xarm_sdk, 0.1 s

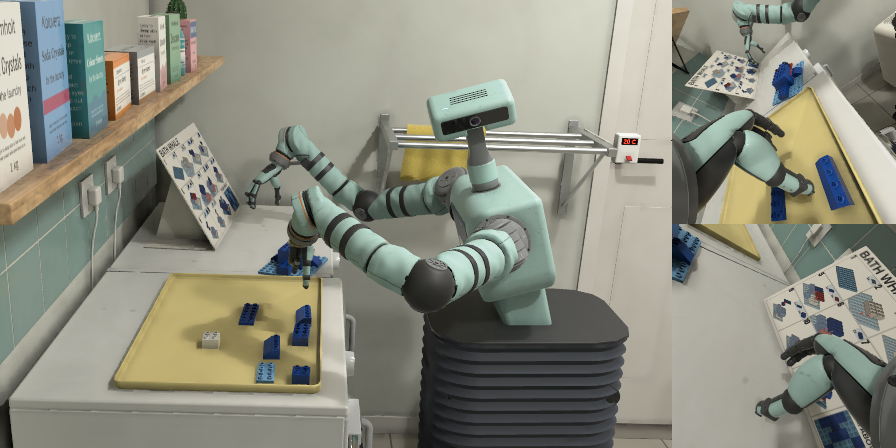R 639 -414 927, -1 0 -100, 86 51 -1, 64, tips 13 1 104, 18 78 105, 3 78 105. L 524 198 945, 1 -1 -100, -32 95 -1, 48, tips 13 2 105, 13 -80 105, 5 -37 62. Base. Camera 497 1696 1527, -3 -95 -30, -100 2 4
right.set_servo_cartesian([639.4, -413.5, 926.7, -179.7, -0.2, 120.7])
right.set_gripper_position(676)
right.move_thumb(13.0, 0.8, 104.1)
right.move_index(18.1, 77.5, 105.5)
right.move_middle(3.3, 77.6, 105.2)
left.set_servo_cartesian([523.6, 198.2, 944.8, -179.5, 0.5, -161.6])
left.set_gripper_position(502)
left.move_thumb(12.9, 2.1, 104.9)
left.move_index(12.9, -79.6, 105.4)
left.move_middle(5.5, -36.6, 62.0)
base.move(0.0, 0.0, 0.0)

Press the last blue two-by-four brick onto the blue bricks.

right.set_servo_cartesian([639.4, -413.4, 926.6, -179.7, -0.2, 120.7])
right.set_gripper_position(678)
right.move_thumb(12.3, 0.3, 103.9)
right.move_middle(3.3, 77.4, 105.2)
left.set_servo_cartesian([519.3, 262.2, 934.2, -179.8, -0.2, -171.1])
left.set_gripper_position(498)
left.move_thumb(13.2, 1.1, 104.7)
left.move_index(13.0, -79.8, 105.4)
left.move_middle(5.5, -36.7, 61.8)
base.move(0.0, -0.1, 0.0)
